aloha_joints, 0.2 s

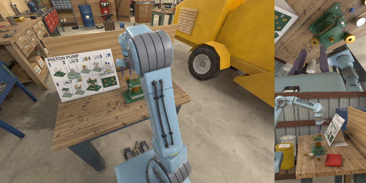R joints -12 22 -20 88 -17 85 171, 563 -19 194, 0 0 -100, -41 -91 0, 38. Torso joints 380. Base. Camera 16 154 572, 67 -28 -69, -38 -92 0
[-0.209, 0.388, -0.347, 1.531, -0.289, 1.475, 2.983, 0.53, 0.380, 0.000, 0.000, 0.000]

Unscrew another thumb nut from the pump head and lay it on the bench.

[-0.211, 0.394, -0.350, 1.548, -0.274, 1.447, 3.003, 0.53, 0.380, 0.000, 0.000, 0.000]
